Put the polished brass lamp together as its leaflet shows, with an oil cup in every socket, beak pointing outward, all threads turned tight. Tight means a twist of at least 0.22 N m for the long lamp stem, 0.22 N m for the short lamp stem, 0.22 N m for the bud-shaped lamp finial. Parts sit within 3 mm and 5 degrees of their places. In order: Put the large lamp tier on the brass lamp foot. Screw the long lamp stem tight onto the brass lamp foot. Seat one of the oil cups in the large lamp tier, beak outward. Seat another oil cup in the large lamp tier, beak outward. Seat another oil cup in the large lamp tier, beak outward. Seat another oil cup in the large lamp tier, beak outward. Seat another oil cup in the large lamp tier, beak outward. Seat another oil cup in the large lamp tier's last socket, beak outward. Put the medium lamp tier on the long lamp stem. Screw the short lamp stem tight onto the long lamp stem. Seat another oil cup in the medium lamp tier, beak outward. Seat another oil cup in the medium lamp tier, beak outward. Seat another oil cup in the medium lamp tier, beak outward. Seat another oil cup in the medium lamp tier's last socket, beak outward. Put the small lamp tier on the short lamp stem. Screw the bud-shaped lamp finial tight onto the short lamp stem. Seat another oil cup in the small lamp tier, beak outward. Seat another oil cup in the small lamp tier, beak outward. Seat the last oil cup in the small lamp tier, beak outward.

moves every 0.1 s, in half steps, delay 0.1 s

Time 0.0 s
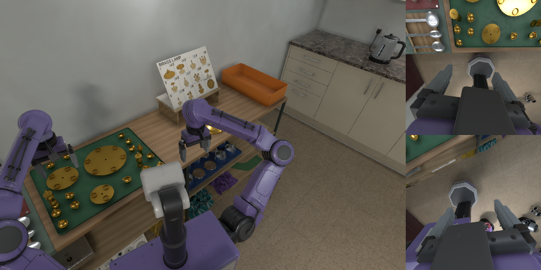C541 R498672413500600500586500551094e573652401 L378671389500600500586500552094e390637308

hold
R500494500 L500494500
R500480500e500482500 L500480500e500482500
R500462500e500462500 L500462500e500464500
R500444500e500446498 L500444500e502446500
R500434498e498438496 L500434498e504440502
R500434498e498438496 L500434498e504442502
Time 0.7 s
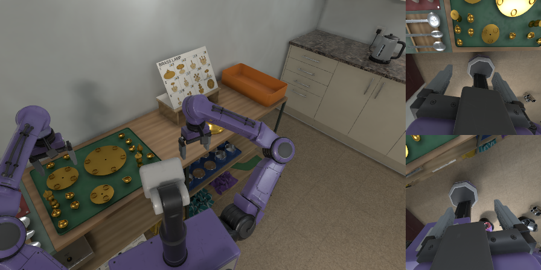C541 R498666413500600500586500551094e573645401 L378665389500600500586500552094e390630308

R500442500e500444498 L500442500e500444500
R500458500e504454504 L500458500e494448496
hold
hold
hold
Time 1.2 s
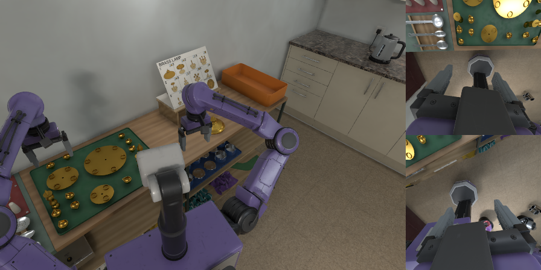C541 R498657413500600500586500551094e573637401 L378655389500600500586500552094e390621308

hold
hold
B507500500
B520500500
B536500500
B549500500
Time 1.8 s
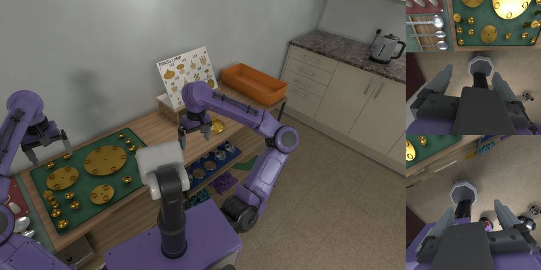C541 R497656414499600501586500552094e571637404 L377655390500600501586500552094e388621311

B557500500
B558500500
B554500500
B544500500
B529500500
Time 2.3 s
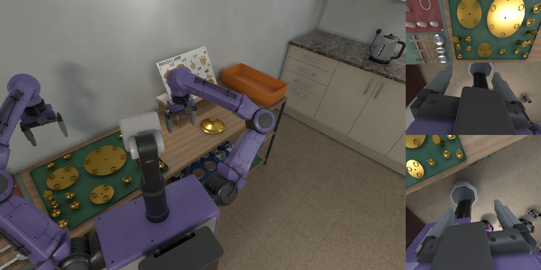C541 R480657442500600500586500551094e555637431 L360656417500600500586500552094e372621338

hold
hold
hold
hold
hold
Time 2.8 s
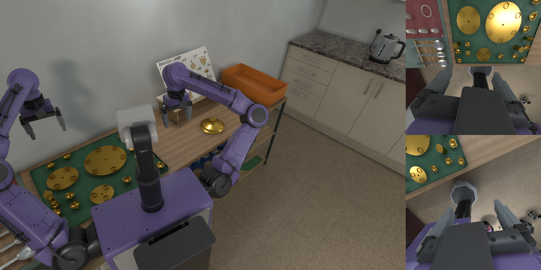C541 R479656444500600500586500552094e554637433 L359655420500600500586500552094e370621340

hold
hold
hold
hold
hold
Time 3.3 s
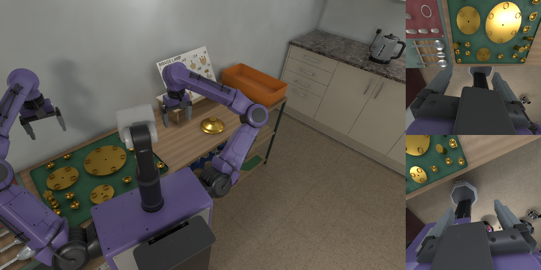C541 R478656445500600500586500551094e554637433 L358655421500600500586500552094e370621340

hold
hold
hold
R484512505502502500487 L499512508502502500490
R465526515502504502460 L497528518502502502468
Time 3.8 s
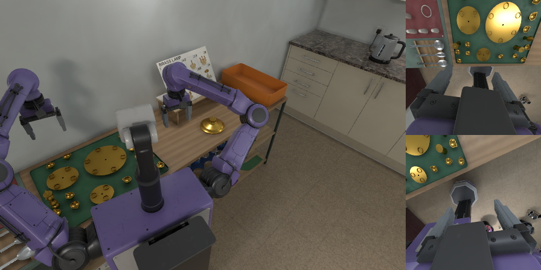C541 R478656445500600500586500551094e553637434 L358655421500600500586500552094e370621340

R434550529504506502460 L495554536504506504500
R411570540506508504489 L490576551504508504488
R393586548508510505500e430522555 L488594563508512503500
R385596552511512507500 L487604569510512505500
R381602552511514507500 L489612573512514505500e471544538
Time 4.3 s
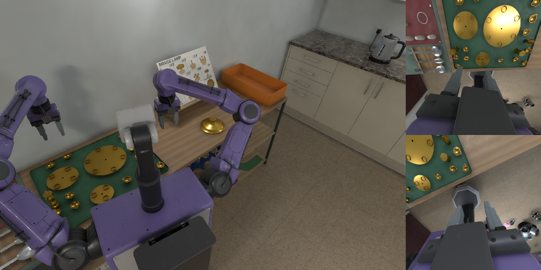C541 R464668452499600504588499547050e542639442 L357668429498600503588500547050e367626346

R381606552513514507500 L489614573513514507500e473546540
R383608550513514507500 L489616573514516505500e475550542
R383610550515514507500 L489616573514516505500e479550542
R385612550515514507500 L489616571514516505500e483552543
R387612550515514507500 L489616571514516505500e485554545
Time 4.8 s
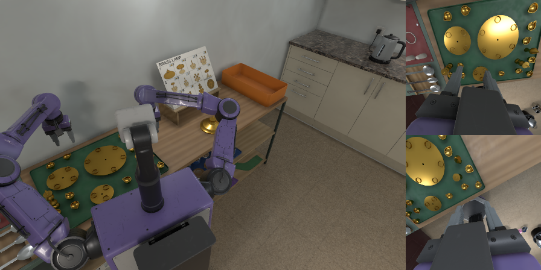C541 R443687461497599511592499539050e527644449 L355689442496599510592500539050e363633353

R389614548513514507500 L489616569514514505500e487558547
R391616548513514507500 L489618569514514505500
R393618548513512507500e399560511 L491618569514514505500
R395618548512512505500e396566503 L491618567512514503500
R397618545512510505500 L490614563512512503500
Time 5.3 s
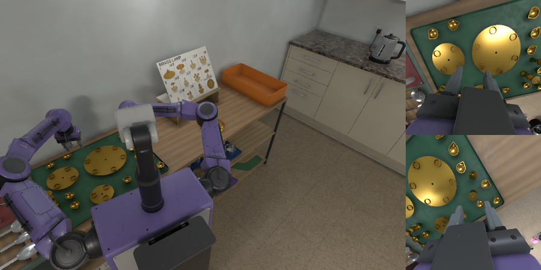C541 R421710470495598519596499530050e507653453 L353712456494598519595500530050e361645363

R401616543510510505500 L492608559510510503500
R410606538510508505500 L492594551508508503500
R424592533508508503500e416566476 L495578542506506502500
R442568524 L494560532
R459550517 L498544522504502502500
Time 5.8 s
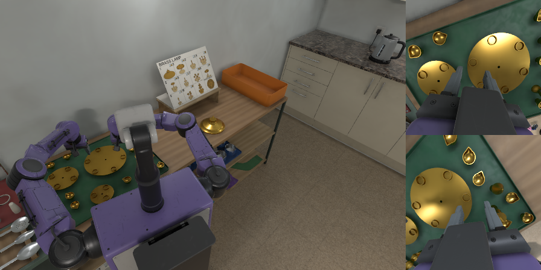C541 R400734479495597526597499523050e483669449 L351734468494597525597500522050e364660374

R477528510 L499526514
hold
hold
hold
hold
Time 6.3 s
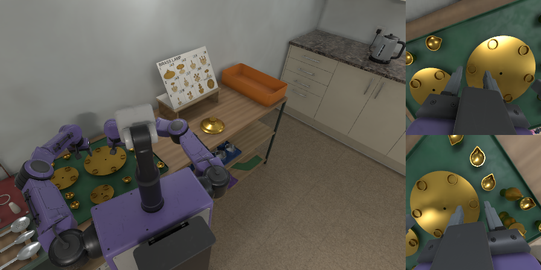C541 R396739481495596527598499522050e480672448 L351739471494596527598500522050e365663376

R496516504500498502500 L496516504
R495534508 L494534506500498498500
R495554510 L497554508
R497562510 L497560508
R498558506 L498556504
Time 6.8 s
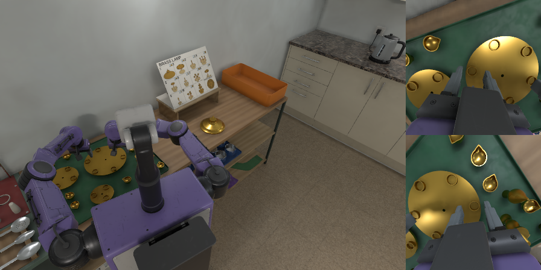C541 R396744482494596527597500523050e479675447 L350744471494596527597499523050e366668378

R500544502 L498544502
R500526498 L500526500
hold
R500504500
R500504500
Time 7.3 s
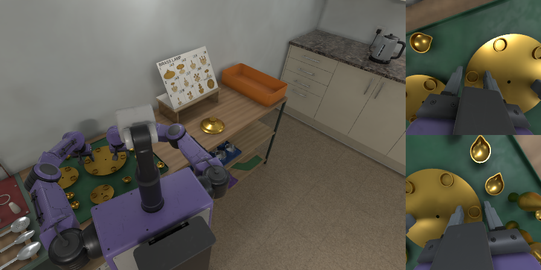C541 R395751482493596527597500523050e478678447 L350751472494596527597499523050e366671379

hold
R500504500500500500500
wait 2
R500502500
R500500500 L500500500
hold
R500500500500500500460 L500498500500500500460
R500500500500500500460 L500498500500500500460
R500500500500500500460 L500498500500500502460
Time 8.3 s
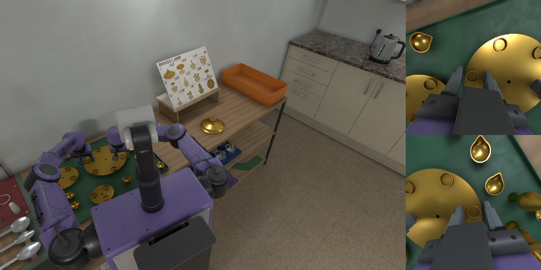C541 R395751482493596527597501523048e478677447 L350751472494596527597499523044e366671379

R500500500500500500490 L500500502500500500490
R500500500500500500490e500506502 L500500502500500500490
R500500500500500500490e500506502 L500500502500500500490
Re500506500
hold
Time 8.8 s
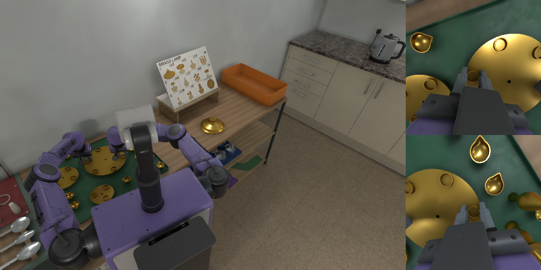C541 R395751483493596527597501523029e478678447 L350751472494596527597499522029e366671379

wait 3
R500482500 L500482500
R498464498500498500500 L500462498500498500500e491480491
R496438496500494500500 L499436490500494500500e487458481
R493418488500488500500 L500416474500488502500e480440471
R486410475502480500500 L498410446502480500500
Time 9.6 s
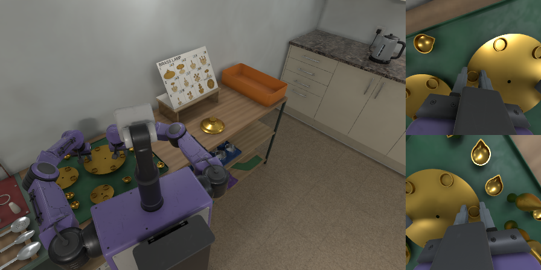C541 R395748483493596527597500523029e479676447 L349748472494596526597500523029e365668378

R477414464502470500500 L494412420502470500500
R467424454500460500500e502472496 L491422398502460500500
R460434447500454502500e496480496 L492432382500454498500
R456444443500452502500e491488493 L495442376500452498500
R454448443500450502500e485490489 L499450376500450498500
